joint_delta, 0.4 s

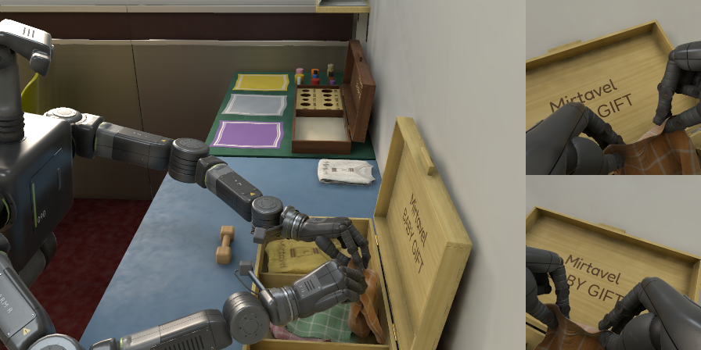R joints 68 36 -51 71 -138 2 -150, 776 -193 938, 73 45 -51, 55 6 83, 0, tips 17 35 125, 25 47 124, 5 45 125, -10 43 56, -22 42 51. L joints 87 1 -84 49 -14 -25 106, 787 -109 920, 65 -43 -63, -66 8 -75, 0, tips 13 -40 125, 25 -50 126, 6 -53 126, -10 -43 56, -22 -42 51. Torso joints 183. Base. Camera 671 -940 1561, -8 88 -47, 100 8 -1

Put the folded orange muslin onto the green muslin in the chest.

R446517567595471602512500t500518494i496494498m500494497r500500500l500500500 L483545501606496441488500t506463482i494517492m499518490r500500500l500500500 B500500500
